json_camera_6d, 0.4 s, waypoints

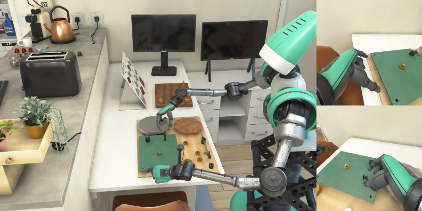R 35 123 1679, 5 99 -12, -100 4 -6, 18, tips 15 24 124, 15 70 125, 6 44 75, -10 40 66, -21 39 59. L 7 309 1450, -4 25 97, 100 -5 6, 72, tips 15 12 123, 15 -105 123, 6 -43 75, -10 -40 66, -21 -39 60. Base. Camera 1034, -2 -87 -49
{"right": {"position": [0.035, 0.123, 1.679], "rotation": [0.053, -0.128, -0.990, -0.997, 0.044, -0.059], "gripper": 0.018, "thumb": [0.015, 0.024, 0.124], "index": [0.015, 0.070, 0.125], "middle": [0.006, 0.044, 0.075], "ring": [-0.010, 0.040, 0.066], "little": [-0.021, 0.039, 0.059]}, "left": {"position": [0.007, 0.309, 1.450], "rotation": [-0.059, -0.966, 0.252, 0.997, -0.046, 0.057], "gripper": 0.072, "thumb": [0.015, 0.012, 0.123], "index": [0.015, -0.105, 0.123], "middle": [0.006, -0.043, 0.075], "ring": [-0.010, -0.040, 0.066], "little": [-0.021, -0.039, 0.060]}, "base": [0.000, 0.000, 0.000]}

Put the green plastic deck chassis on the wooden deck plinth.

{"right": {"position": [0.036, 0.143, 1.685], "rotation": [0.053, -0.128, -0.990, -0.997, 0.044, -0.059], "gripper": 0.018, "thumb": [0.015, 0.023, 0.125], "index": [0.015, 0.071, 0.125], "middle": [0.006, 0.043, 0.075], "ring": [-0.010, 0.040, 0.067], "little": [-0.021, 0.039, 0.060]}, "left": {"position": [0.006, 0.318, 1.467], "rotation": [-0.060, -0.965, 0.254, 0.997, -0.048, 0.053], "gripper": 0.073, "thumb": [0.016, 0.012, 0.123], "index": [0.016, -0.106, 0.124], "middle": [0.006, -0.043, 0.074], "ring": [-0.010, -0.040, 0.066], "little": [-0.021, -0.039, 0.060]}, "base": [0.000, 0.000, 0.000]}
